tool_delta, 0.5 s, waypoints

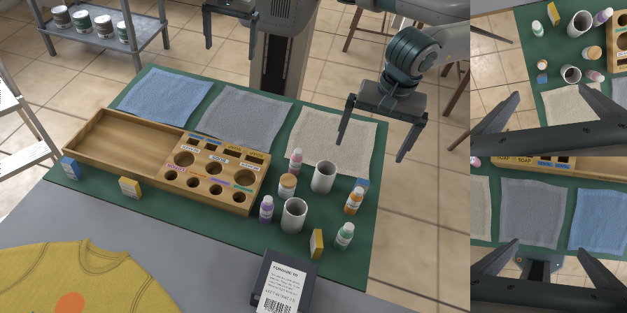R -4 611 953, 0 100 0, -92 0 38, 128. L 327 623 572, 0 100 0, -92 0 38, 128. Camera 1579, 1 76 65, 100 -2 0

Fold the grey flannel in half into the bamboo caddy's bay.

R502501504500500507428 L493511504500500507430
